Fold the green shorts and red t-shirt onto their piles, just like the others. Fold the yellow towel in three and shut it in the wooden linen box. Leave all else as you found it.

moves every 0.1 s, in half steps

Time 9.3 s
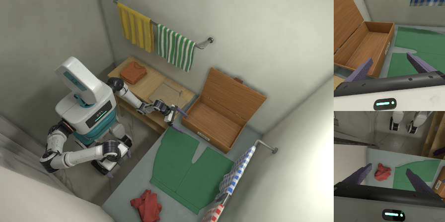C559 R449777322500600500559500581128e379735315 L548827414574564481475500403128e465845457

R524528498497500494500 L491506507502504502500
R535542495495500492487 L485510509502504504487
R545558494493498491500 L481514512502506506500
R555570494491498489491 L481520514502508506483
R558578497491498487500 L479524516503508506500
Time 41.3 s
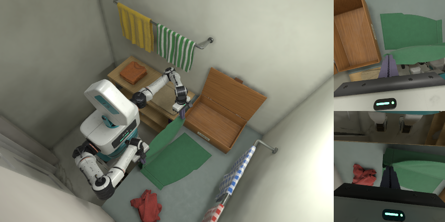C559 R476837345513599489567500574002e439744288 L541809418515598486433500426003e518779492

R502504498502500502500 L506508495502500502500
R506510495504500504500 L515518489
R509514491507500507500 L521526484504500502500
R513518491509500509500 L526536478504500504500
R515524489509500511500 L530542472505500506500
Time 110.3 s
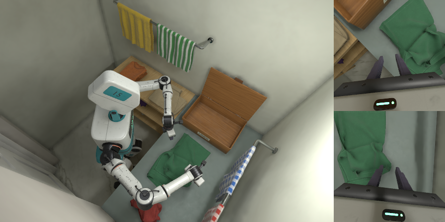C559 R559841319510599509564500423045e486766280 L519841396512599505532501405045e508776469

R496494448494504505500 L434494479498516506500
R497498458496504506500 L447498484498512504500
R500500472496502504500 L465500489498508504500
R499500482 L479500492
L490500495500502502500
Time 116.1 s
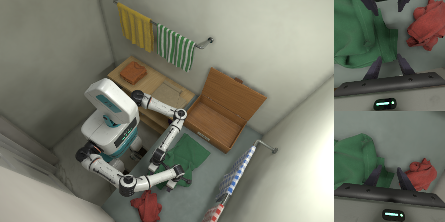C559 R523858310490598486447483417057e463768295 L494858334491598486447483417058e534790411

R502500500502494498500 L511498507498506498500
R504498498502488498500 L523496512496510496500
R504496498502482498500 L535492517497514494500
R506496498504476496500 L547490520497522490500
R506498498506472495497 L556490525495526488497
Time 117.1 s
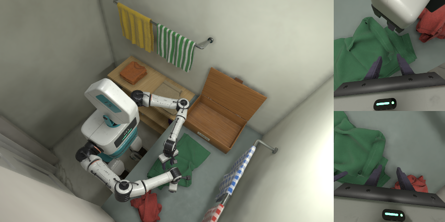C559 R526857310501600492485492401054e458768288 L517854343501598479418489444055e539787431

R506500502506466495497 L556494507493530485496
R506500502506466495500 L550496496493530485500e502492524
R504500502506466495500 L547498490493530487500e501490514
R504500504506466497500 L541498483493530489500e501498514
R502500504506466497500 L536500477491530491500
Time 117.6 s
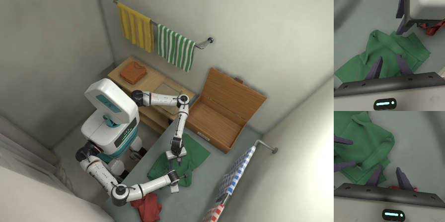C559 R527857311508600500517498402051e455770284 L531853343506596472404497471051e540785437

R502502504504466496500 L536502471488532495500
R502504504502466496500 L537502467488532499500
R503504506502466496500 L539502465486532501500
R502504506502466498500 L541504461486532503500
R502506506502466498500 L541508461486532501500
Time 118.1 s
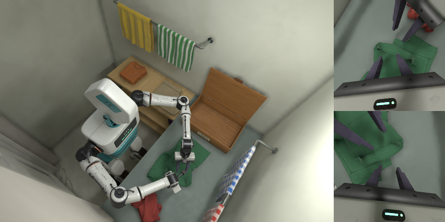C559 R528858312510599506552500414051e453773282 L543853334495591459400497504051e539790436

R501508508502466496500 L539510461486532501500
R501510508502466496500 L539510463486532501500
R502512506502466498500 L537512465488532501500
R502514506502466498500 L531516468488532501500
R501514508502466496500 L526518472486532499500
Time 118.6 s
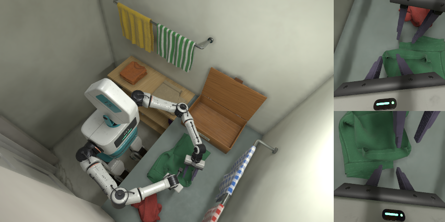C559 R528860314509599511574500433051e453777281 L552856325481586453405497532051e537796425

R503518508502470496500 L520524478488528499500
R503524506502476498500 L511528483490522499500
R503530506502486500500 L505534486494512500500
R504528504 L503536488498504500500
R502522502 L501528492
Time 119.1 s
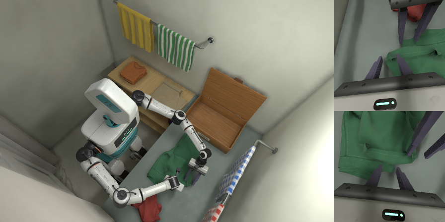C559 R529866316508598515587500451051e454782282 L556863319470582450414499551051e533802414

R500514500 L498518496
R500508502
hold
R500500500 L502500500
hold
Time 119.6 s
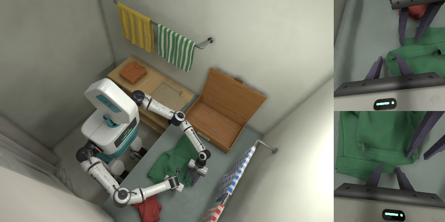C559 R529869316508598515587500451051e455783283 L556867319471582451414500551051e532803413

hold
R500502500 L500504502
R500506500 L502508504
R500512500 L501514508
R500516500 L501516510
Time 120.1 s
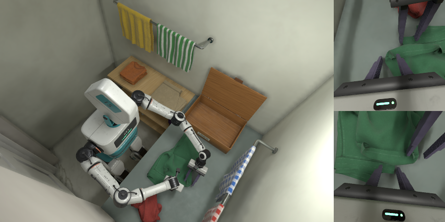C559 R529871316508598515587500451051e455784283 L556868319471582451414500551051e532804414

R500516500 L501518512
R500514500 L501518510500500498500
R500512500 L501514508e503500508
R500510500 L502510506
hold
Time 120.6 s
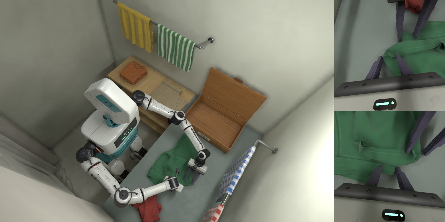C559 R529874316508598515587500451051e455786283 L556873322471582451414500551051e533805416

R500500500500498500500
L500500500
hold
hold
R500502500 L500502498
R500504502 L498504498
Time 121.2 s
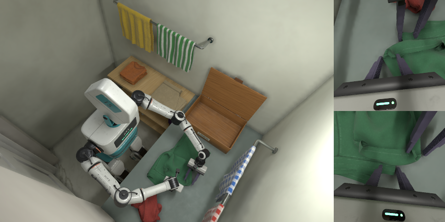C559 R529874316508598515587500451051e455786283 L556873322471582451414500550051e533805416

L496506498
R500504500 L498506498
R500504500 L498504496
L498502498500500500497
R500504500 L500502498500500500496
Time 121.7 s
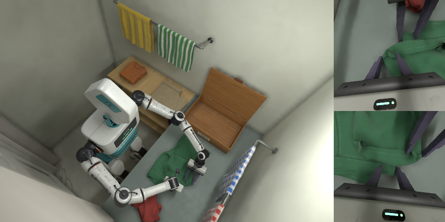C559 R529875316508598515587500451051e455786284 L556874321471582451414500550051e532805415

L500504498500500500509
hold
R502504502 L498504498
R502506502
hold
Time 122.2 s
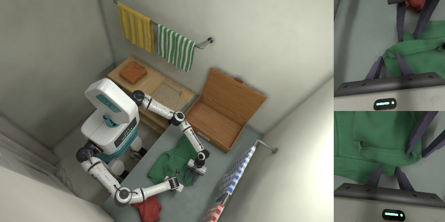C559 R529875316508599515587500452051e456786284 L556874321471582451414500551051e532806414

L500506498
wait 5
R500504500
hold
hold
R500506500500500498492 L500506498500500500492
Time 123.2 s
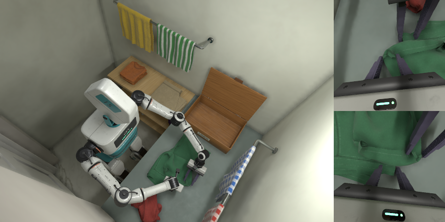C559 R529875316508599515588500452051e455786284 L556874321471582451414500551050e532806414

hold
hold
hold
hold
hold
R502506498500502500490 L500506500500498498493
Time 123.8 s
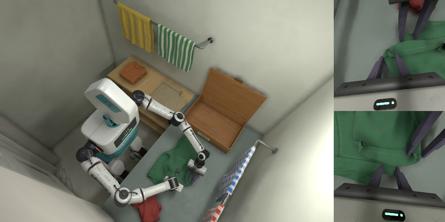C559 R529875317508598516588500452034e455786283 L555874321471582451414500551036e532806414

R502506498498502500490
R502504498498500498503 L502506500498500500500
R502506498
R502506498500500498495 L502508498500500500493
R500506500500500500500
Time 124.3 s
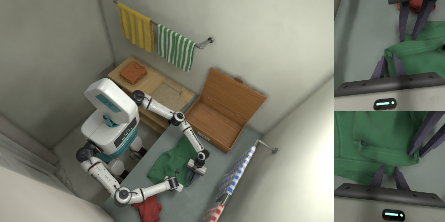C559 R529875317509598515587500451035e455786283 L555874321471582450414500551029e532806414

hold
R502506498
R502508498500500500492 L502506498500500498493
hold
R502506498
L502508500
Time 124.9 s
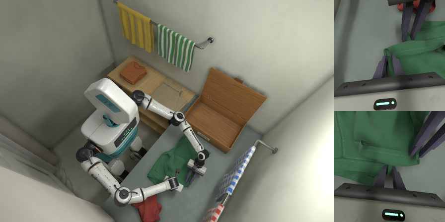C559 R529875317508599515587500451021e455787284 L555874321471582450414500551023e532806414

R502506498500500498494 L502508500500500500493
hold
hold
hold
R502506498500500500492 L502508498500498498492
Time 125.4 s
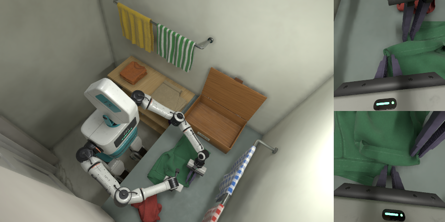C559 R529875317508598515587500452016e455787284 L555874321470581450414500551016e532806414

R502506498500500500492 L502508498502498498492
R502506498498500500495
R502508498498500500495
hold
R502506498 L502510500
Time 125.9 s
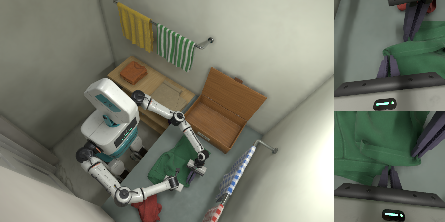C559 R529875317508599515588500452009e456787284 L555874321471582450414500550008e532806414

L502510500500500500500
hold
hold
hold
R502508498
hold
hold
hold
R502506498
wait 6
R502508498
hold
hold
hold
R500506498
hold
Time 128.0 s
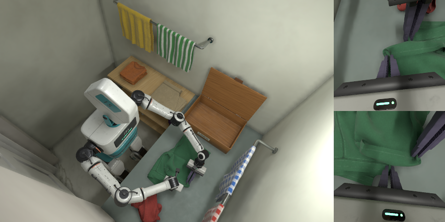C559 R529875317508599515588500452009e456787284 L555874321471582450414500551008e532806414

R502508498
hold
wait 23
R500504498 L504504502
R500502498 L504496504
R500500498500502498500 L505484508
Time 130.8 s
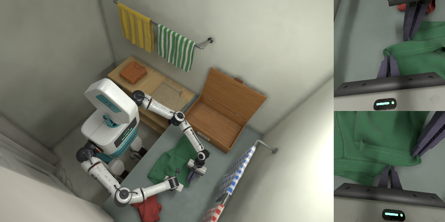C559 R529875317508599515587500452009e455786284 L556873321471582451414500550007e532806415

R498494498 L507468515500500498500
R496488498500502500500 L508456521502500498500
R496484498 L508448527506500497500
R494484500496502504500 L508444531513500493500
R492484499494502505500 L509446535517500489500
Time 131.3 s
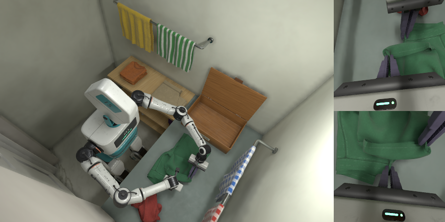C559 R528872317508599514587500450008e455784283 L557862327474585455414501550007e536799422

R490484501492502505500 L509448539519500490500
R488484501492502505500 L509448541521500490500
R488482501492502505500 L509450543521500490500e507450513
R484480501492502505500 L506454547519502490500
R480478500492502505500 L506456551519502490500
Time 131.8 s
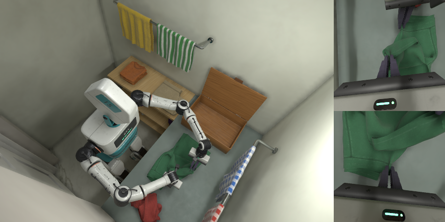C559 R524867317503600505586500448008e456779284 L560847340485595473414501550007e539787427

R474474500492502505500 L506460553519500490500
R470470498492504505500 L505462557517500491500
R466468497494504505500 L505464559517500491495
R462468499493504507500 L503466558517500491500
R460468499491504507500 L499466558517500491500
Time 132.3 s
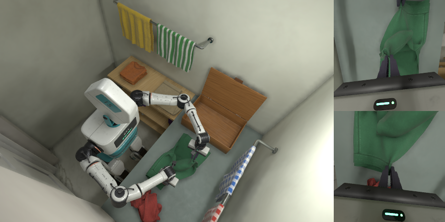C559 R515858316498600497584500445008e453772282 L561836356494599488413501550005e540779434

R462468501492504505500 L499466560517500491500e500470524
R461468505494504505500 L495466560517500491500e498468528
R461468507494504505500 L491464559517502491500
R463468511494504505500 L487464557515502493500
R463470515494504505500 L485466555512500495500
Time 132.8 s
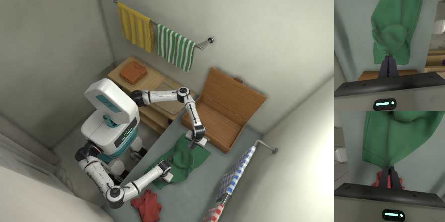C559 R504849318494599491582499442008e450764281 L559827372502600502414501551003e539772442

R464472517496504506500 L483466555510500495500
R464472519496504504500 L479466555510502495500
R462472519496504504500 L478466554510502497500e491472535
R462474519496502504500 L474470554510502497500e487462537
R462476523498502506500 L472470552508502495500e485462537
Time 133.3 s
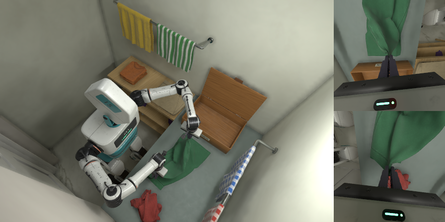C559 R495842323491599487580499440008e448758281 L553818386507599510415501552003e537765452

R460474525498504506500 L470470550508502495500e481458537
R458474525496504504500e493472507 L466472549510500497500e479454532
R456478526496504504500e493472507 L462474547510502497500e477456530
R454480528498504504500 L458474545508504497500e478464528
R451480530 L454476542506504498500e475466530
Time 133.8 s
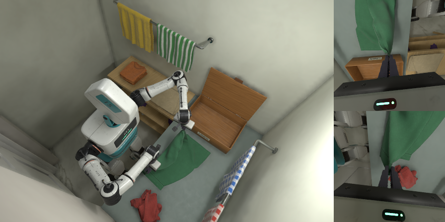C559 R482835331488598484578500437008e447752283 L542810400513598518416501555003e531754462

R449480532500502502500 L455478540506504498500e477474530
R449484534500504500500 L455480538504504498500e480482528
R451486534 L455482536504506498500e476478528
R458488529500502502500 L461486531e480484522
R464492521 L470490526504502500500e489492517
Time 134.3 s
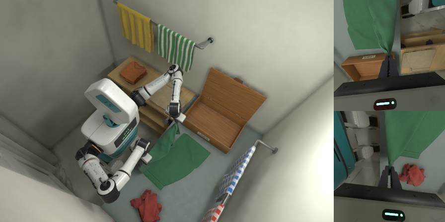C559 R469831339487598484577499436008e445747285 L530806410516597520419501558003e524748470

R477496516502502502500 L481494516504502500500
R487498511 L487498509502502500500
R494498503 L494498503
hold
hold
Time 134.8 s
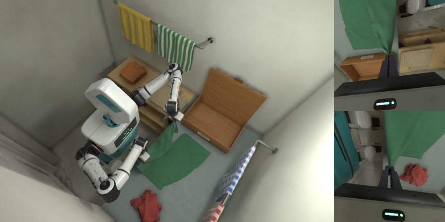C559 R466831341487598485576500435008e445746285 L528805412516596521419500559003e523748472

hold
hold
R500500500
hold
hold
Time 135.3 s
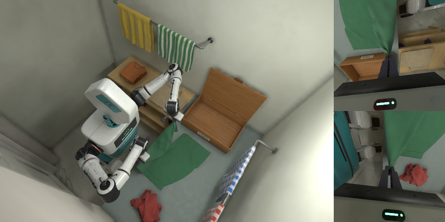C559 R466831341487598485576500435008e445746285 L528805412516596521419500559003e523748472

hold
hold
hold
hold
hold
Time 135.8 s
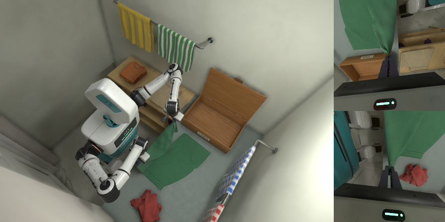C559 R466831341487598485576500435008e445746285 L528805412516596521419500559003e523748472

hold
hold
hold
hold
hold
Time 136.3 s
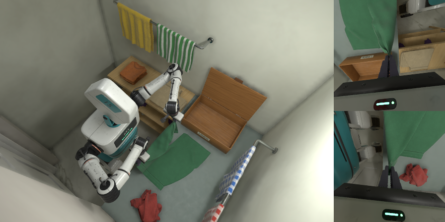C559 R466831341487598485576500435008e445746285 L528805412516596521419500559003e523748472

hold
hold
hold
hold
hold
hold
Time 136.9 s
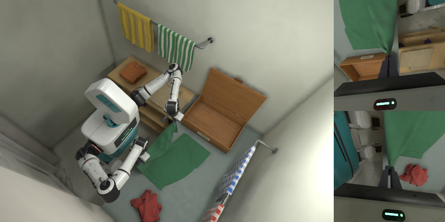C559 R466831341487598485576500435008e445746285 L528805412516596521419500559003e523748472

hold
L500498502
R498496502 L502498504
R496494504 L501496508502500498500
R496492504 L501492512e489492507
R494490503 L503490516504500498500e487488511
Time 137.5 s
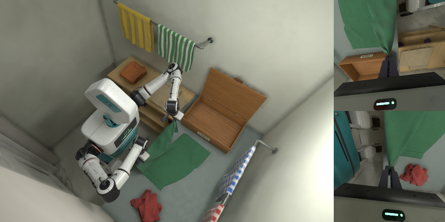C559 R466830341487598485576500435008e445745286 L528804413517596522419500559003e522747473

R492486505 L504488520504500498500e487490513
R492486505498500500500 L504488522504500496500
R492486505 L504488522504500496500
R492486505 L504488522504500496500
R492488505 L504488520504500498500e489494513
